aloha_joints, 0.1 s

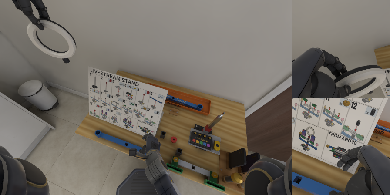R joints 18 -38 -42 99 -50 -31 71, 295 17 86, 15 39 -91, 94 -34 1, 50, tips 15 14 124, 24 79 125, 6 79 125, -10 40 66, -21 39 59. L joints 54 98 -53 71 74 -92 14, 576 364 578, 0 0 -100, -100 -1 0, 16, tips 16 -30 125, 25 -60 126, 7 -61 125, -10 -43 56, -22 -42 51. Torso joints 713. Base. Head 0 55. Camera 103 2 803, 57 0 -82, 0 -100 0
[0.951, 1.702, -0.919, 1.234, 1.292, -1.603, 0.237, 0.17, 0.016, -0.030, 0.125, 0.025, -0.060, 0.126, 0.007, -0.061, 0.125, -0.010, -0.043, 0.056, -0.022, -0.042, 0.051, 0.317, -0.664, -0.741, 1.734, -0.868, -0.541, 1.234, 0.52, 0.015, 0.014, 0.124, 0.024, 0.079, 0.125, 0.006, 0.079, 0.125, -0.010, 0.040, 0.066, -0.021, 0.039, 0.059, 0.713, 0.000, 0.000, 0.000, -0.001, 0.963]

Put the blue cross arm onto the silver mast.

[0.952, 1.703, -0.918, 1.234, 1.293, -1.604, 0.238, 0.01, 0.020, -0.059, 0.114, 0.021, -0.043, 0.119, 0.005, -0.051, 0.120, -0.010, -0.043, 0.056, -0.021, -0.042, 0.051, 0.519, -0.623, -0.949, 1.542, -1.058, -0.529, 1.393, 0.52, 0.015, 0.015, 0.124, 0.024, 0.079, 0.125, 0.006, 0.079, 0.125, -0.010, 0.040, 0.065, -0.021, 0.039, 0.059, 0.713, 0.000, 0.000, 0.000, -0.001, 0.963]
